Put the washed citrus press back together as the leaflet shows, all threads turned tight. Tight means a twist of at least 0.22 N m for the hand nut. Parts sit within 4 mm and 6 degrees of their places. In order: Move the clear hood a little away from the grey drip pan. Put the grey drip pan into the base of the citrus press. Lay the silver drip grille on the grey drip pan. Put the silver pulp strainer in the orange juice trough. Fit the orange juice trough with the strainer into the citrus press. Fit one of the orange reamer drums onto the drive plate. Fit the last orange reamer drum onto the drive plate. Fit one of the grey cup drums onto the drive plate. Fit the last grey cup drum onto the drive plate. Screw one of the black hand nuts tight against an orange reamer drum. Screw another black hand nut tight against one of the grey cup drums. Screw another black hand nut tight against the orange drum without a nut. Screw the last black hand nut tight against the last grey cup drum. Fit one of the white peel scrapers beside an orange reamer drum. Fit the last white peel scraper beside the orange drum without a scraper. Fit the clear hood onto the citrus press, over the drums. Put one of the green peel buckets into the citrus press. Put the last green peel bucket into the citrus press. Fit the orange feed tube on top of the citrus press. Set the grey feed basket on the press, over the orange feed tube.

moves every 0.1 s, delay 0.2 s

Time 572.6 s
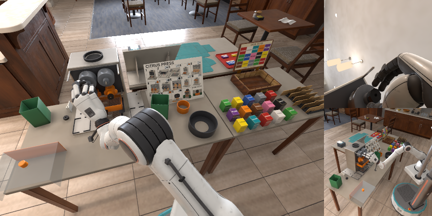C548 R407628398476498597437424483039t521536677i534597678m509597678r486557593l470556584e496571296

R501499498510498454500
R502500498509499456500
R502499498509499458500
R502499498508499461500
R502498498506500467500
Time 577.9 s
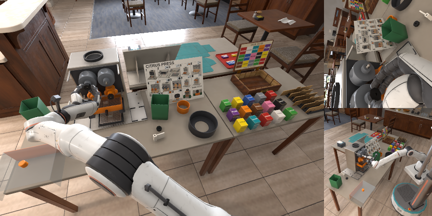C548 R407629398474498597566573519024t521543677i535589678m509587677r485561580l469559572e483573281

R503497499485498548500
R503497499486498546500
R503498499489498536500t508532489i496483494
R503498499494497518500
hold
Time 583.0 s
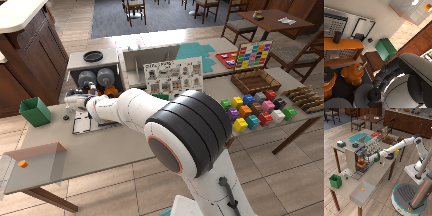C548 R407628398473500596421557478031t522541677i534593678m509593678r486557594l470556584e511549282

Ri500496501m500495500
Rt501511497i499497499m500496498r500500499l500500499
Rt502524493i499492497m499492496r500500496l500500496
Rt504534488i498487495m499487493l501500496
Rt503532489r500500496l501501496
R501500499499500505500i498486496r500500496l501501496
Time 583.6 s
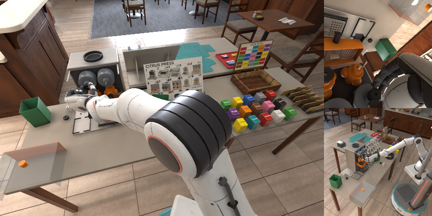C548 R407628398473500596421557478025t521543676i534591678m509589678r486557591l470556582e511549282

R501500499497500514500r500500496
R501500499495500521500t504530490r500501496l500501497
R501499498494499524500r500501496l500501497
R501499498493499528500
R500500499492500534500r499501496l500501497
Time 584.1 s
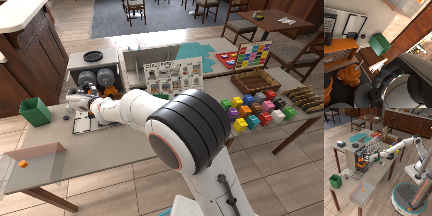C548 R407628398474500596410536475024t521544676i534591678m509589677r486557585l470558577e511550284

R500500499491500538500
R500500498490499541500
R500499498490499543500m499487495r500502498l500501499
R500499498490500544500
R499499498490501546500
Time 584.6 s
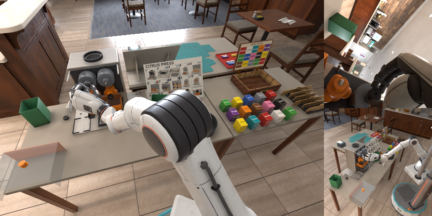C548 R407628398473502596409466475024t521544676i534591678m509588677r486558581l469559573e504560293

R499499498490501548500r500502499
R499498498490501550500
R499498498489501550500
R499498498488502551500
R499497498488502550500
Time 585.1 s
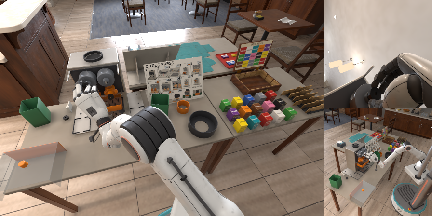C548 R407629398472501596471405493024t521544676i534591678m508588677r486561579l469560572e488580296

R500497498488502550500
R500497498488502550500
R500497498487502551500
R501496498486501550500
R501496498486501551500
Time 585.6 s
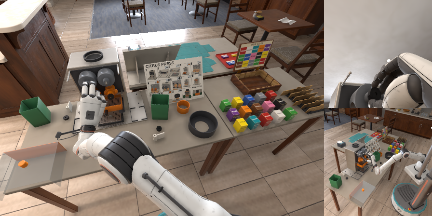C548 R407629398472499596559421517024t521544676i534590678m508588677r486561579l469560572e477593289

R502496499486501550500
R502497499486500550500
R502497499485500550500
R502497499485500550500
R503497499485499550500
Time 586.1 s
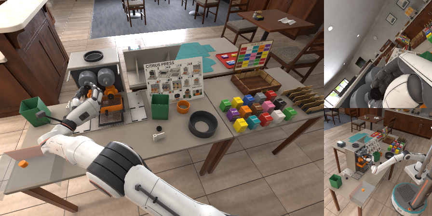C548 R407629398473498596596508527024t521543676i534590678m508587677r486561579l469560572e476587283

R503497499485499551500
R503497499487499541500
R503497499492499520500t505531489i497486495m500489495
R503498499497499505500
hold
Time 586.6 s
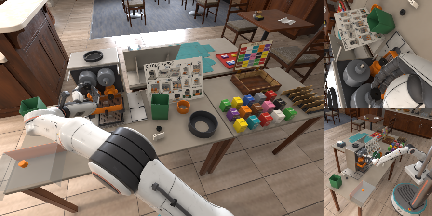C548 R406628398474499597556581516024t520544676i534590678m508588677r486561579l469560572e486569281

hold
Rt503517495i499492498m500493498
R503499499500500499500t500502500i500499500m500499500
Rt500499500i500501500m500501500
R503499499501500498500t500499500i500502500m500502500
R502498499502500494500t500499500i500502500m500502500
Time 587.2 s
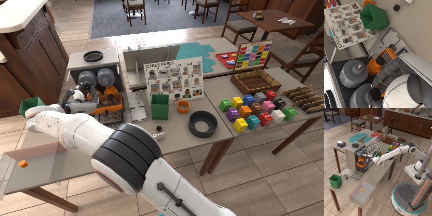C548 R407628398473500596556581516027t520541677i533591678m508589678r486561579l469560572e486569281

R501499499503500488500t501499500i500503500m500502500
R501499500508501472500t501495500i500505500m500506500r500499502l500499502
R501500500512501456500i500503500m501507500r500497509l501497507
R500501499515501448500t501497500r500498506l500498505
R501499499516501447500m501501500r500496506l501498507
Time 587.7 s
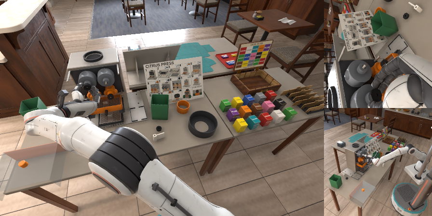C548 R407628398473501596578558521036t520538677i533596678m508594678r486560581l469559573e480579282

R501499499517501447500r500497505l500500504
R501499499517500447500l501500502
R501500499516500447500r500500503l500500502
R501499500516501448500r500501502
R501499500517500447500r500501502
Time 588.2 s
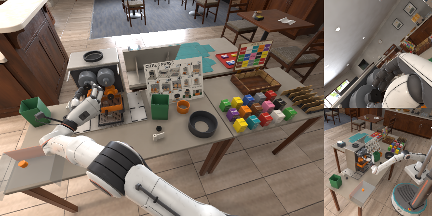C548 R407628398473501596587458525039t521536677i533596678m509597678r486556591l469557581e475592286

R501500500516500447500r500501502l501499502
R501500499516500448500
R501499499515499448500
R502499500514499449500
R502499500513499450500i501500500
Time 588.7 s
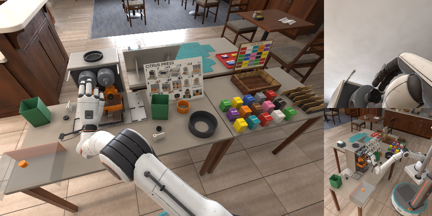C548 R407628398475500597510400502039t521536677i533596678m509597678r486557593l470556584e484585295

R502500499513498451500
R502498499512498451500
R502499499511499452500
R502498498511499453500
R502499498510498455500
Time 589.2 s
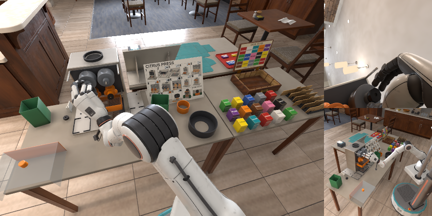C548 R407628398475498597426435480039t521536677i534596678m509597678r486557593l470556584e500566295

R502499499509499457500
R502499498508500458500
R502498497507499463500
R502497498505499470500
R501499499504500474500
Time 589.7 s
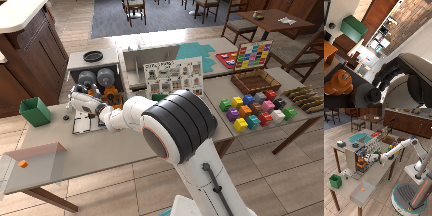C548 R407628398474497597404515475039t521536677i534596678m509597678r486557593l470556584e510552286

R500498499505501475500
R501498499504500480500
R500499498501500489500
hold
hold
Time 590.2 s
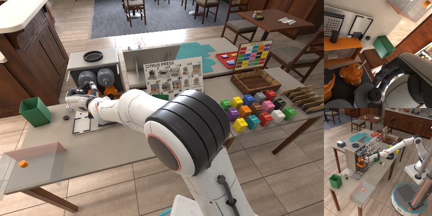C548 R407628398473499596421557478039t521536677i534596678m509597678r486557593l470556584e511549282

hold
Rt500506499i500496500m500496500
hold
Rt500505500i500496500m500495500
Rt500499500i500496500m500495500
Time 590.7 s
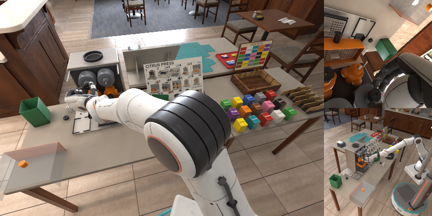C548 R407628398473500596421557478033t521540676i534593678m509594678r486557593l470556584e510549282

R501499499i500496500m500495500
Ri500499500m500495500
Rt500503500i499499500m500499500
Rt501515497i498494498m500495497r500501497l500500498
Rt502524493i498489496m499490495r500500496l501500496
Rt503526492i498487496m499488495r500500496l501501496
R501499499499500504500t502520494i499489497m499490496r499500496l501501496
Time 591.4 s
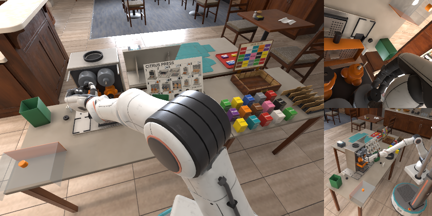C548 R407628398473500596421557478027t521542676i533590678m509589678r486557592l470556583e511549282

R501499499497500514500r499500496l501501496
R501499499495500522500t502521494i498488497m500490496r500501496
R501499499494499524500t503524492i498487496m500488495r500501496l500501497
R501499499493499526500t503527492i498485496m500487495r500501496l500501497
R501499499492499532500t504529490i498485495m499486494r500501496l500501497
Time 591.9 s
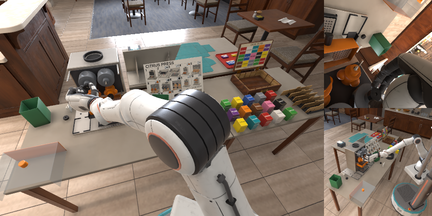C548 R407628398474500596410536476025t521543676i534590678m509588677r486557585l470557577e511550284

R501499499491500538500l500501497
R501500499491500540500r499502498
R501500499491500542500
R500499499490500544500
R500499499490500546500i497485495m500487495r500502498l500501499
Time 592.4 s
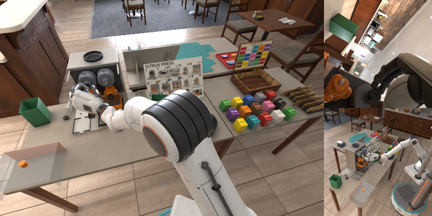C548 R407628398473501596408469475024t521543676i534590678m508587677r486559581l469559573e504560293

R500499498489501549500
R500499498489502550500
R499499498489502549500
R499499498489502550500
R500498498488502552500
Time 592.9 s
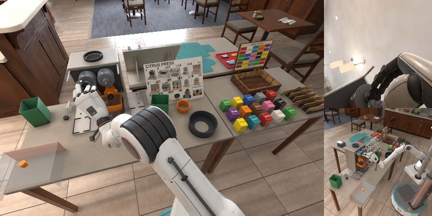C548 R407628398472501596477403495024t521543676i534589678m509587677r486561579l469560572e489579296

R500498498487502553500
R500498498487502552500
R500498498486501552500
R500497498486501552500
R501497498486501552500
